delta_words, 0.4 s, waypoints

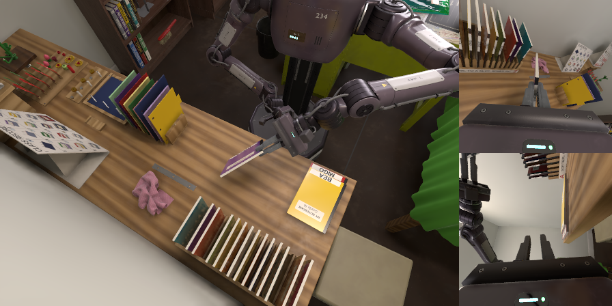R 199 875 487, 36 -26 -90, 7 97 -25, 20. L 42 675 329, -83 50 -23, -50 -50 71, 6. Base. Camera 950, -7 90 43, 100 8 0

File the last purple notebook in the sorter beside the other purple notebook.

R right 70 down 40 near 30 tipaway 10 cw 4 tipleft 2 L left 30 up 5 tipnear 13 ccw 10 tipright 2 close 6 B500500500
